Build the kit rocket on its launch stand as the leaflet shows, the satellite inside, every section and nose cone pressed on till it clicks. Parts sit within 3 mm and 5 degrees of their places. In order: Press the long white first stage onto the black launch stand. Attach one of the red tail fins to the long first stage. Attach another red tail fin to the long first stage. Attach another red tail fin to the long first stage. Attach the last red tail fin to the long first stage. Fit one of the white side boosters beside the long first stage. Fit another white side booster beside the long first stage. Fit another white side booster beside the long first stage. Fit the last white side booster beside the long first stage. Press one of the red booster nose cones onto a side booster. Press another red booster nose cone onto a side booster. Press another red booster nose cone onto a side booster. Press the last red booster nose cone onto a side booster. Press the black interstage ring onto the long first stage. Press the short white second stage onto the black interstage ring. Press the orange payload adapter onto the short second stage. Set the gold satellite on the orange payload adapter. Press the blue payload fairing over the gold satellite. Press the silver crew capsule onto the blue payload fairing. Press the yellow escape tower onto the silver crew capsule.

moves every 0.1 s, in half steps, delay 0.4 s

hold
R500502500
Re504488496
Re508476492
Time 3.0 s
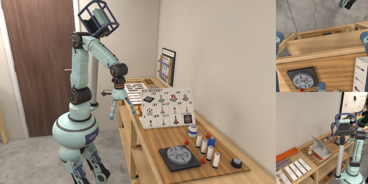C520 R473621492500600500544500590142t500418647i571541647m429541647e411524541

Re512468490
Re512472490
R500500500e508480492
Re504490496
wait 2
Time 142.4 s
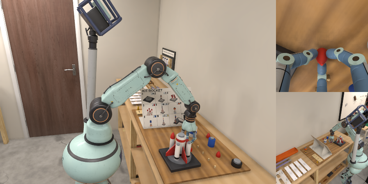C520 R582674503500600500596500529019t500483646i515509646m485509646e522552489

R465402445500474500500
R461404437500468500500
R457408431498462502500
R455414427498458502500
R453422419498458502500
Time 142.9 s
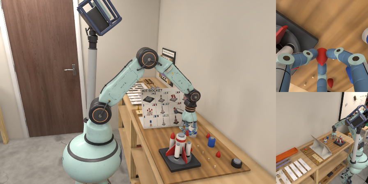C520 R577652494500600500591500541019t500483646i515509646m485509646e510539484

R451432411500458502500
R452458409500462502500
R451496411500470500500
R461532429500478500500
R477558458500484500500
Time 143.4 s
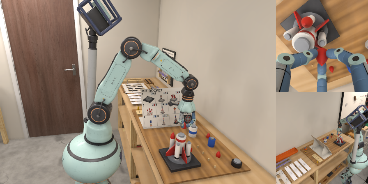C520 R565629474500600500570500571019t500483646i515509646m485509646e491526476

R490566480500490502500
R498558494
R500540498
hold
hold
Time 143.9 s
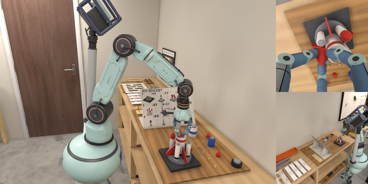C520 R555634456500600501552499586019t500483646i515509646m485509646e484523470

hold
R500500500
hold
R498500502498500500500
R496502504496500500500
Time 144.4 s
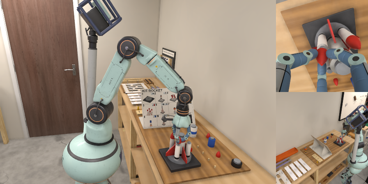C520 R555640456499600501551500586019t500483646i515509646m485509646e489525469

R498506504
R500510502
R500512500
R500512500
R500510500
R500510500
R500508500
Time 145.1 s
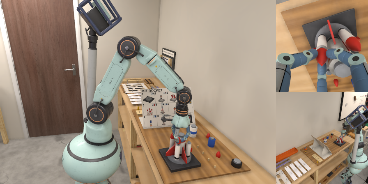C520 R555642456499600499551501586019t500483646i515509646m485509646e489525470

hold
R500502500
Rt500506497i493495497
hold
R500504500t500515492i482489489m518490489
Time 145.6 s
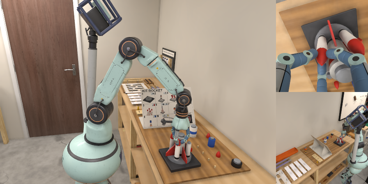C520 R555644456499600499551501586019t500483646i515509646m485509646e491526469

R500512500t500525485i470482477m531483477
R500518500t500531479i463478467m537479467
R500522500
R500524500i463479467
hold
Rt500529481
hold
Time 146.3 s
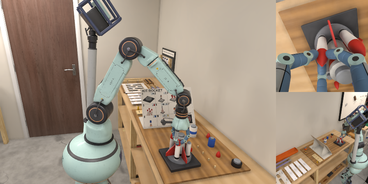C520 R555645456500600499551501586016t500484645i514508645m486508645e491526469

hold
R500514500
R500502500t500528482i465480470m535480470
R500496500t500514493i481489489m519489489
Rt500499500i499500500m501500500
Rt500498500i502501500m498501500
Rt500496500i503502500m497502500
Rt500493500i506504500m494503500
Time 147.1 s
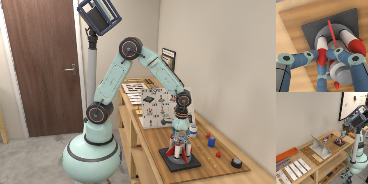C520 R555645456499600499551501586016t500485644i514508645m486508645e491526469

Rt500492501i507504500m493504500
Rm495503501
Ri503502501
Rm499501501
hold
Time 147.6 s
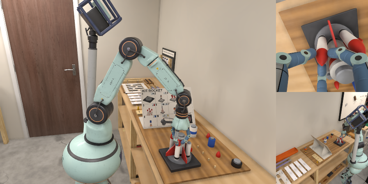C520 R555645456499600499551501586028t500478645i519511646m481511646e491526469

hold
R498478500
R500454500
R510432502500502500500
R526426506500508500500
R564452517500516500500
R602486528500524500500
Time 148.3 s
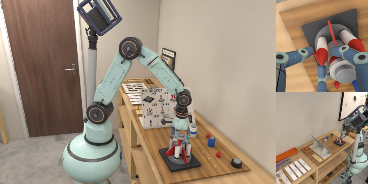C520 R555643456499600499551501586037t500474646i523514647m477513647e490525470

R620518530500530500500
R622534530500536500500
R618546530502542498500
R612552530502542498500
R610558530500542498500
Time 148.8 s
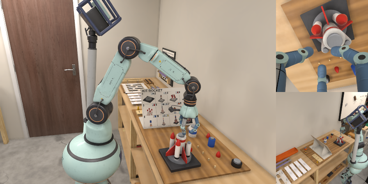C520 R568629460500600499560501580037t500474646i523514647m477513647e493526471

R608566528500540498500
R602572526500534496500
R590574521500528496500
R570574519502522498500
R550570513502514498500
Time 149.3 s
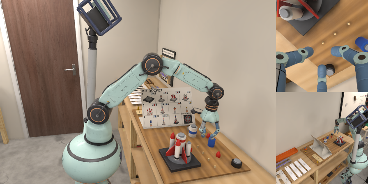C520 R599641468499600499585502552037t500474646i523514647m477513647e519547472

R530560506500508498500
R512550502500504498500
R502528500500502498500
hold
hold
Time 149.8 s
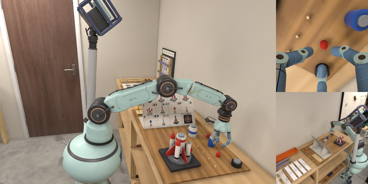C520 R620660475499600500595501531037t500474646i523514647m477513647e537575474

R502510494
R502522488
R502534490
R502538498i499499500
R500536500t500502499i495497498m505497498
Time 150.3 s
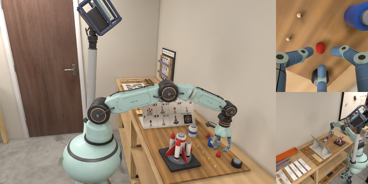C520 R622666475500600500596500529037t500474646i523514647m477513647e539580475

R500526500t500502501i498499500m502499500
R500512500t500502500i496498499m504498499
Rt500505499i493496498m507496498
Rt500501500i498499500m502499500
Rt500504501i497498501m503498501
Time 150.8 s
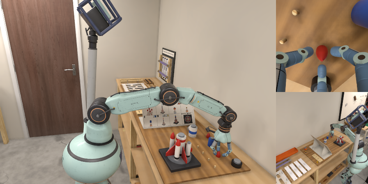C520 R622675474500600500596500529036t500474646i522513646m478513646e540585474

Rt500508501
Rt500504501i497498501m502498501
Rt500503500i496497500m504498500
R500502500i499499499m502499500
Rt500506498i495497498m504498498
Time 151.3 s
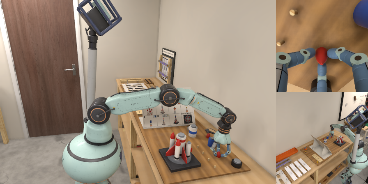C520 R622676474500600500596500529025t500478646i517510646m483510646e540585474

Rt500509496i491495495m508496495
Rt500508496i493495496m506496496
Rt500506498i494496497m504497498
Rt500505498
hold
Rm505497498
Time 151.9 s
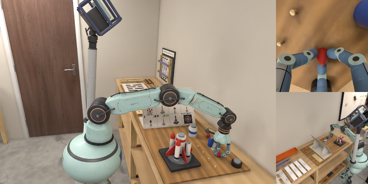C520 R622676474500600500596500529019t500483647i516510647m485509646e540585474

hold
R500498500
R498482500500504500500
R494464500500512500500
R480450502500524500500i495495498
R464446503500536500500
R454448503500544500500
R452454503500550500500
